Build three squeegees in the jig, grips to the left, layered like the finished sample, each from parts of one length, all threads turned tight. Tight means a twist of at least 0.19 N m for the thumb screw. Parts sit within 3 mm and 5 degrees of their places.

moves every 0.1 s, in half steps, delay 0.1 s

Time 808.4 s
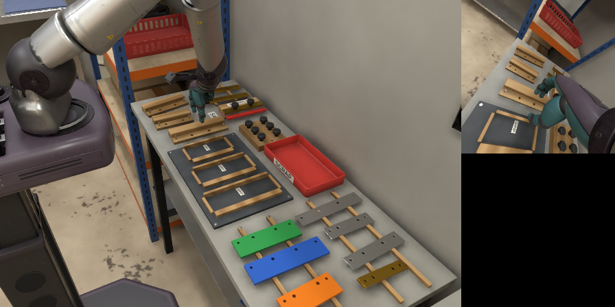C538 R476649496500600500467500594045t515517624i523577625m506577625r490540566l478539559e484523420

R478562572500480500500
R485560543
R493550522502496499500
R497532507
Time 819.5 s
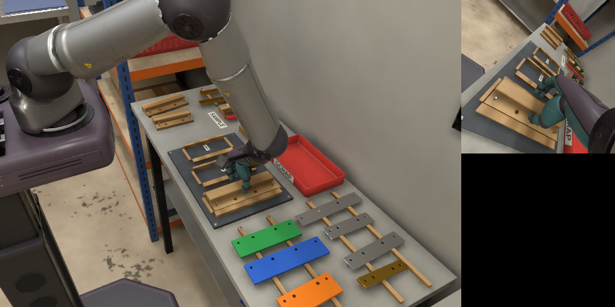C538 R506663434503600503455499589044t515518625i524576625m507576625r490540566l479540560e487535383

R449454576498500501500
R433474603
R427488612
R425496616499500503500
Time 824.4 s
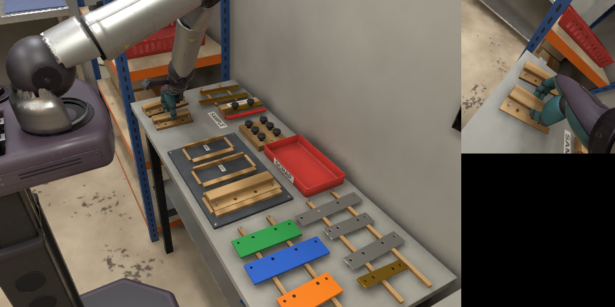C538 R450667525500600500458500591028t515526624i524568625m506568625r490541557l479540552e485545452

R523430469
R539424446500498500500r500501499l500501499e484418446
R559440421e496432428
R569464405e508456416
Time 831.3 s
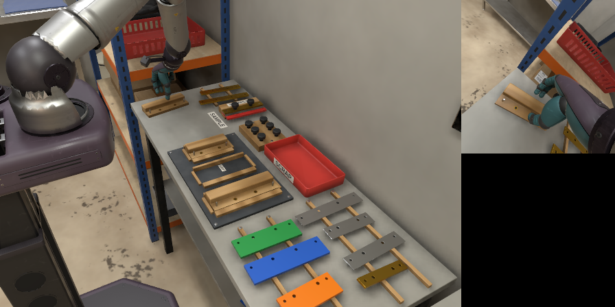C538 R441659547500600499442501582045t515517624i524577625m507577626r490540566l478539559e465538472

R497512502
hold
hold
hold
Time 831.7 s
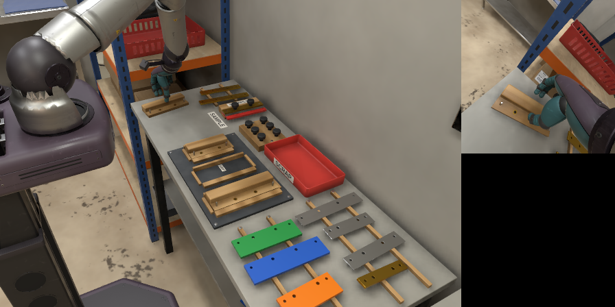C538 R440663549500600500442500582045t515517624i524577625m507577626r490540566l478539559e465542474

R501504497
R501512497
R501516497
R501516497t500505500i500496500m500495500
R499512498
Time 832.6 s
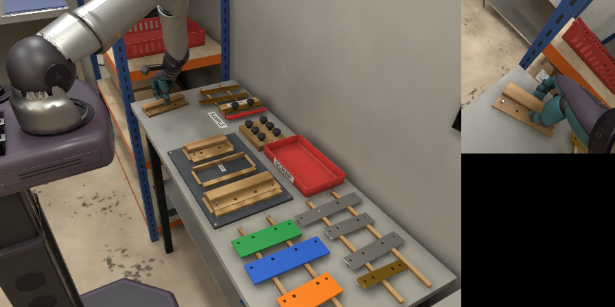C538 R440667549500600500442500582035t515522624i524572625m506571626r490540566l478539559e466545475

Rt500499500i500496500m500499500
Ri500496500
Rt500502500i500501500m500498499
Rt501511498i500498499m500494498r500501499l501500499
Rt502520496i499495499m499491497r500500497l501500497
Rt502524494i499490498m499489496
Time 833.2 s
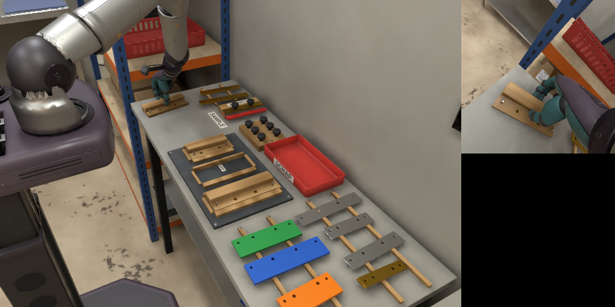C538 R440667549500600500442500582029t515523625i524568625m507568626r490540565l479539559e466545475

R501494497t502522494m499488496r500500497
R501474494i499489497m500487495r500500497l500500498
R506448487l501500498
R521428463r500500497l501501498
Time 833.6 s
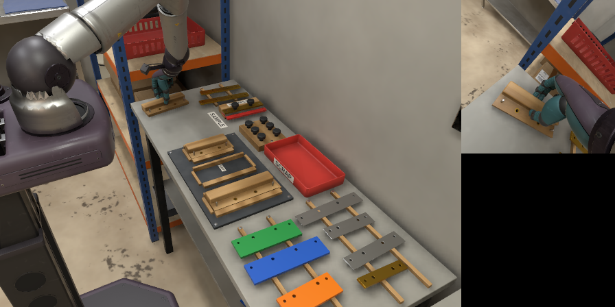C538 R440665549500600500442500582028t515525625i524568625m507567625r490540561l479539556e466544474

R538424434500502500500t501522493r500500497l500501498
R554444407
R563468392500504500500r500501498l500500498
R570488383498506501500e559476407
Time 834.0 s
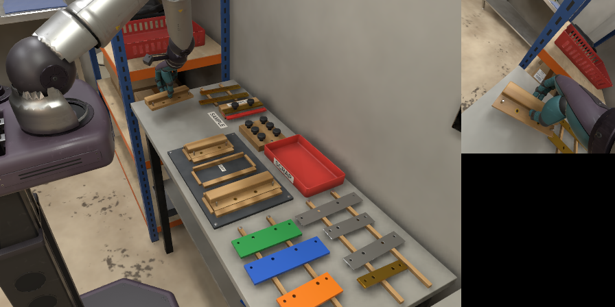C538 R448653537501600500443500582028t515525624i524567625m507567625r490540558l479540553e470533464

R570496380498506501500m499488496r500501499l500501498e555484405
R570498380500506500500e550486401
R567500380500506500500r499501499e544490400
R570498380500506500500e535490401
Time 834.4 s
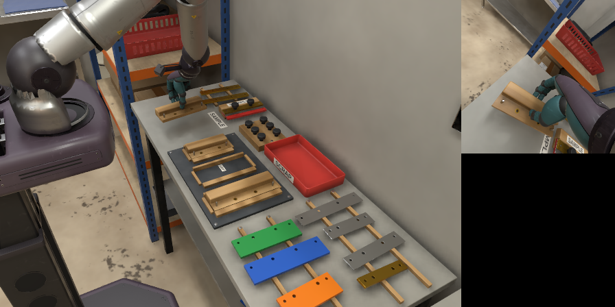C538 R460653516501600500446500584028t515525624i524567625m507567626r490541557l478541551e480529446

R570498380500506500500e528490400
R570498380500506500500r500502499e519490401
R568500381498506501500e514490405
R570500380498506501500e508490409
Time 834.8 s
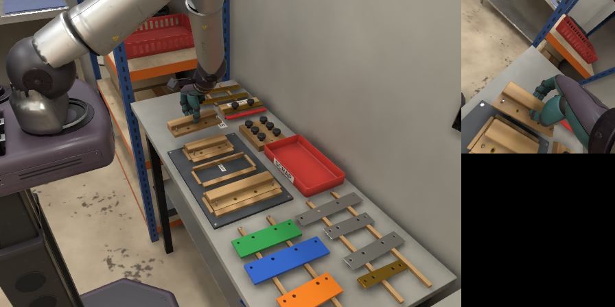C538 R473653495501600501450500586028t515525624i524567625m507567626r490542556l478541551e486527427

R571498382500506500500e501490413
R570500380500506500500
R568502384500506500500
R562510393500506500500
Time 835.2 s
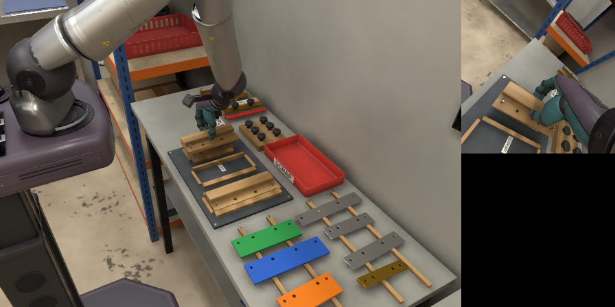C538 R485653474500600501453499588028t515525624i524567625m507567626r490543556l478541551e487526411

R553522408
R537532436
R521538463
R508528483
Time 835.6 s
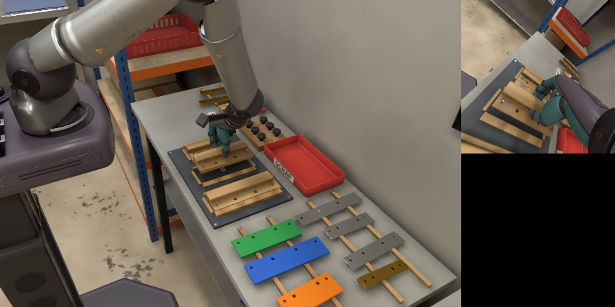C538 R494657460500600501455499589028t515525624i524567625m507567626r490543556l478541551e487528400

hold
hold
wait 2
R500498500
R500500500
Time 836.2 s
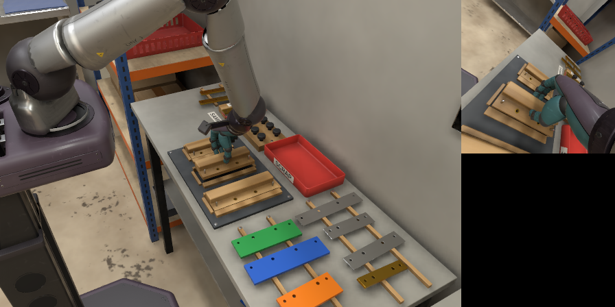C538 R495660458500600501455499589028t515525624i524567625m507567626r490543556l478541551e489531398

R499504498
R496508498502502499500
R496508498
R497504499
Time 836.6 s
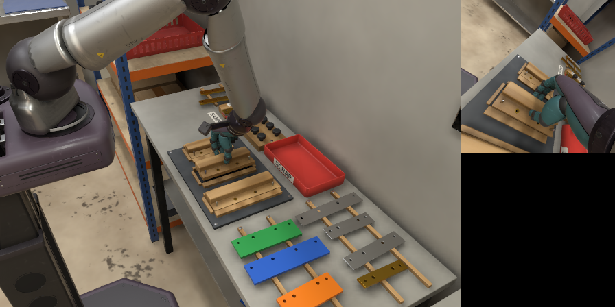C538 R495661458500600501455499589028t515525624i524567625m507567626r490543556l478541551e489532398

R497502502
R497502502501500497500
R494504502503500493500
R494504499503500493500
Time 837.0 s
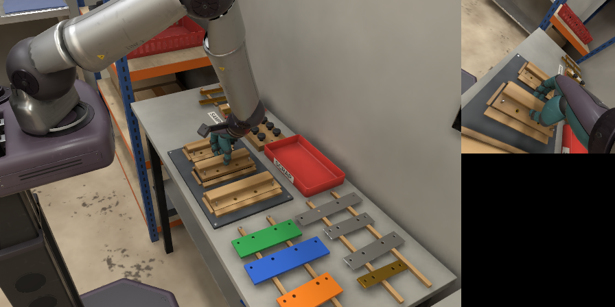C538 R495662459501600501456499590028t515525624i524567625m507567626r490543556l478541551e490533397

R495504496504500495500
R495502496
R495500496
R496500498
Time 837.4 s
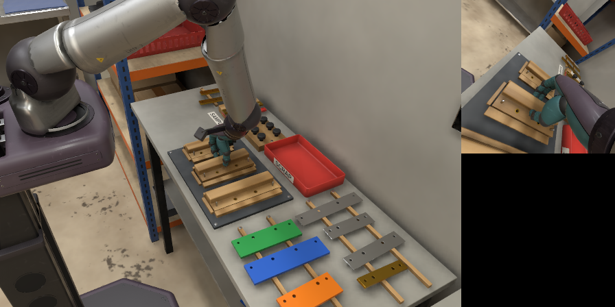C538 R494663458504600503456499590028t515525624i524567625m507567626r490543556l478541551e490534395

R499504498498500504500e504500517
R500506500496500505500
R501508502496500505500
R501508502498500504500t501511498i499495499m499493498
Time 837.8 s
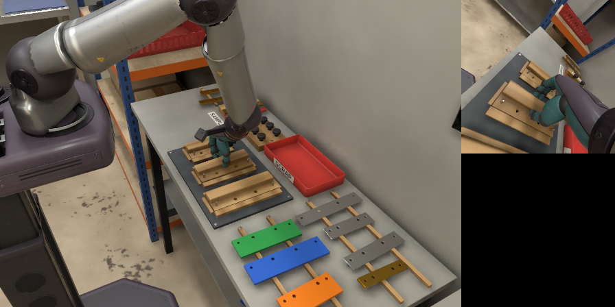C538 R494663458503600503456499590028t515525624i524567625m507567626r490543556l478541551e490535396

R500504500t501500500i500499500m500499500
Rt500498500i500502500m500502500
Rt500496500i500504500m500505500
Rt500494500i500508500m500509500r500499502l500499501
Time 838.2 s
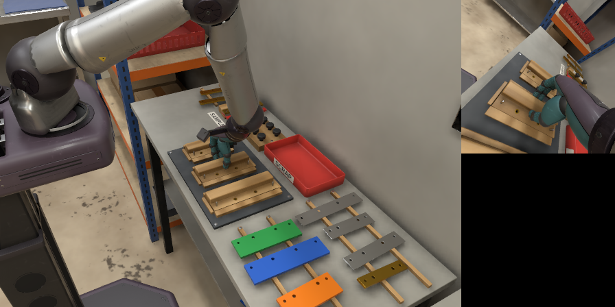C538 R494664458501600502456499590031t515523625i524568625m507568626r490543556l478541551e491535398

Rm500509500r500500504l501497503
Rt500498500i500506500m500508500r500499505l500498505
Ri500501500m500503500r500497505
Rm500499500r500497504l500500502
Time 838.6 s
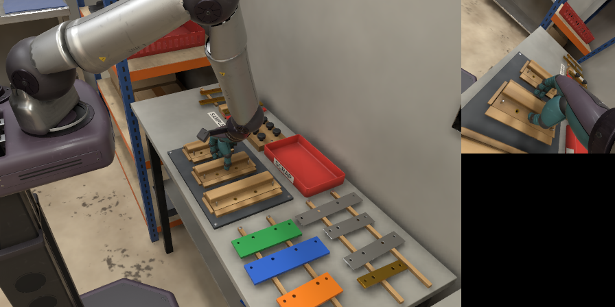C538 R494665458501600502456499590044t515517625i524576625m507577626r490543560l479539554e491535398

Rm500497500r500498503l500501503
Rr500500502
Rr500500502
Rl501500501
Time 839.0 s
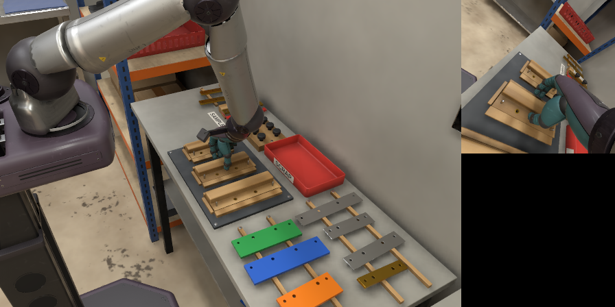C538 R494665458501600502456499590043t515518625i524576625m507576626r490540564l478540558e491535398

Rr500500502
Rl501500501
Rl500499501
hold
hold
R498500501
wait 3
R502476489t500494500i500506500m500506500
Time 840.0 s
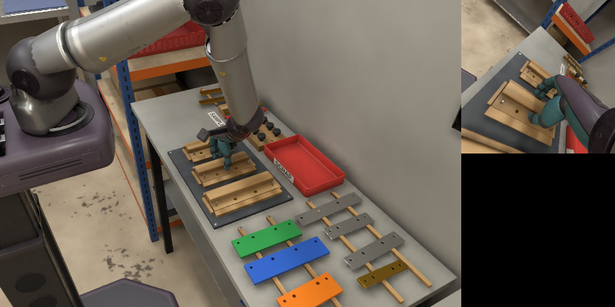C538 R494665459501600502456499590043t515518625i524576625m507576626r490540566l478539560e491536398

R509454473t500493500i500507500m500507500
R523446440
R537458409501500502500
R546476387e477482450
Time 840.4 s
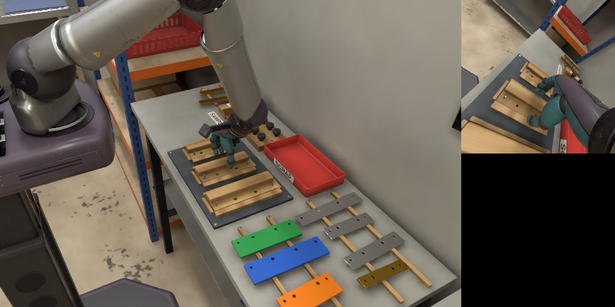C538 R497658452501600502455499590055t515512625i524582625m507582626r490540566l478539560e488530395

R550490379501502502500
R551496376501502502500
R550498375
R550500375499502503500
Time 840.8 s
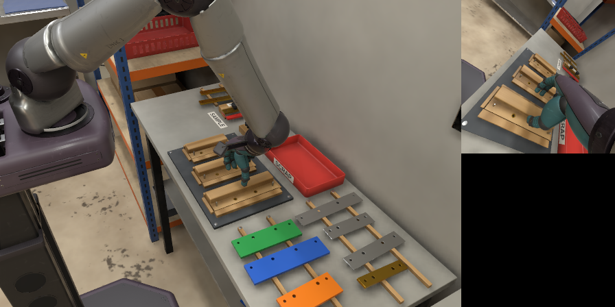C538 R506656431500600503456497590056t515511625i524582625m507583626r490540566l478539560e484528385

R550500375
R551502376501502502500e498528461
R550504379
R544518392
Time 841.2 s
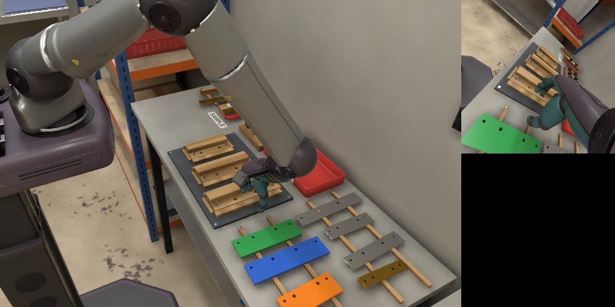C538 R515656409499600503457496590056t515511625i524582625m507583626r490540566l478539560e482532377

R535532411
R523544440
R511544466498500501500
R504532488
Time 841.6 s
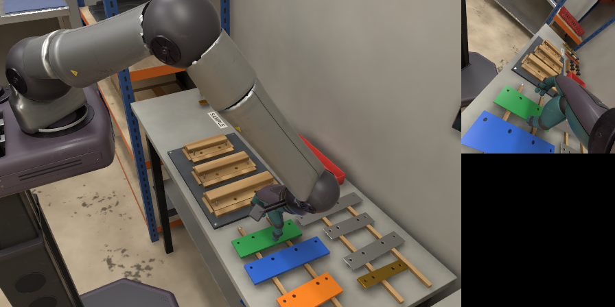C538 R521662394498600504458496590056t515511625i524582625m507583626r490540566l478539560e484540371

hold
hold
hold
hold
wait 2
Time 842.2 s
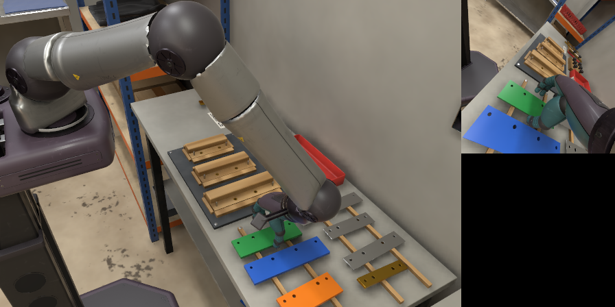C538 R522665393498600503458496590056t515511625i524582625m507583626r490540566l478539560e485544370

R497498502
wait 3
R496502501
R494506499502502499500
R494514499
R496516501
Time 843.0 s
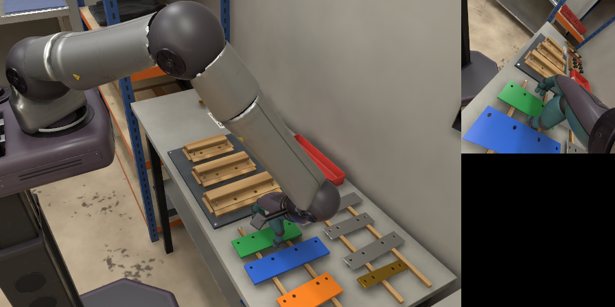C538 R521665393498600503458496591056t515511625i524582625m507583626r490540566l478539560e485544370

R498514501500500500500
R498508501
hold
hold
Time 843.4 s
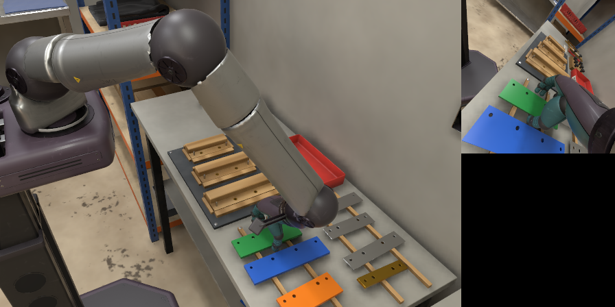C538 R521668393498600504458496591056t515511625i524582625m507583626r490540566l478539560e485547369

Rt500507500i500495500m500495500
hold
Ri500495500m500495500
Rt500500499i500499500
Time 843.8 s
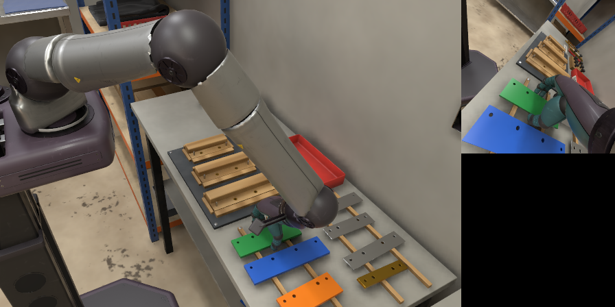C538 R521668393498600504458496591048t515516625i524579625m507579626r490540566l478539560e486547369

Rt500505499i500498500m500497499r500501499
Rt501511498i499495499m500495498r500500497l501501498
Rt501516498i499493499m500493498
Rr500500497l501501497
Rr500500497
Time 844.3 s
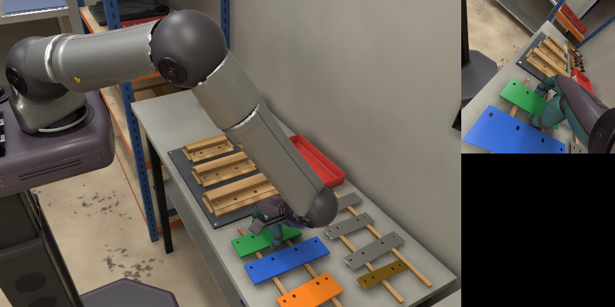C538 R521668393498600504458496591046t515517624i523578625m507578625r490540564l479540558e486547369

Ri500493500m499493499r500500497l500500498
Rr500500497l500500498
Rr500500497l500500498
hold
Ri499493499r500501497l500501498
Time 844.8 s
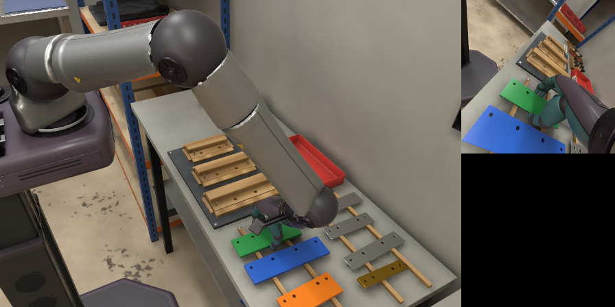C538 R521668393498600504458496591046t515517624i524578626m506578625r490540560l479540554e486547369

R497494502
R496476505
R493452514r499501499l500501498
R481438544503500501500
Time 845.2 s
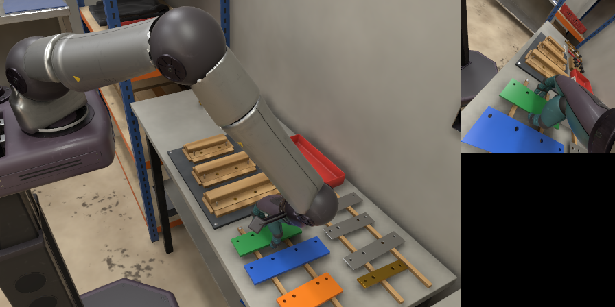C538 R521666393498600504458496591046t515517624i523578626m506577625r490541557l478541553e485546370

R468436576504498502500
R458454604508498505500t500514498r500501499
R452476617508496505500e502470537
R448492625510496505500e510486537
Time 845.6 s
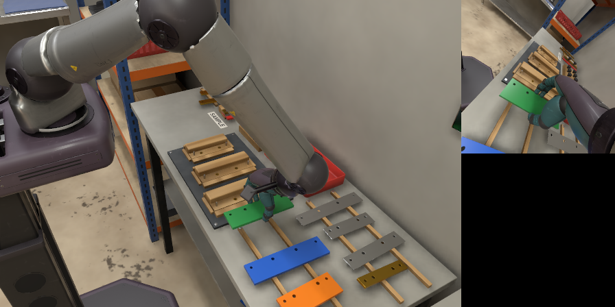C538 R516657407497600507457493590046t515517624i523578626m506577625r490542556l478542551e483536373

R449496626510496505500
R447498628512498507500
R449500624510498505500
R453506614510498505500
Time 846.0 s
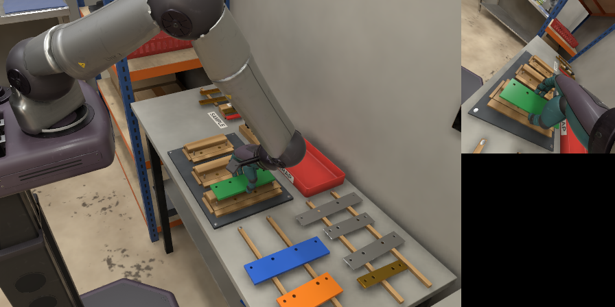C538 R507656430493599513456486589046t514517624i523577626m506577625r490542556l478542551e485534379

R459514598509498503500
R469526573
R480530546
R488524522
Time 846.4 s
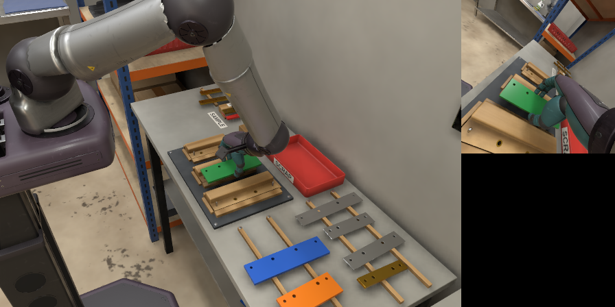C538 R501660446491598517455481587046t514517624i523577626m506577625r490542556l478542551e488538384

hold
R497502502
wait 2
R497502499499500503500
R497504499
